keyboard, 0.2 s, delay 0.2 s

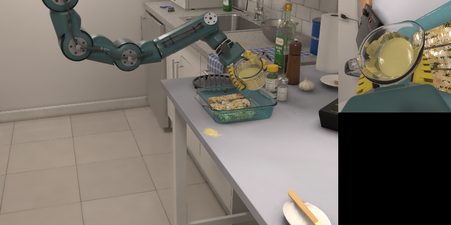R 273 482 1414, 65 65 -40, -76 56 -33, 77. Base. Camera 592, -1 39 92, 100 2 0

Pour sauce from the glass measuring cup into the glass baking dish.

> r4 i5 l5 x10
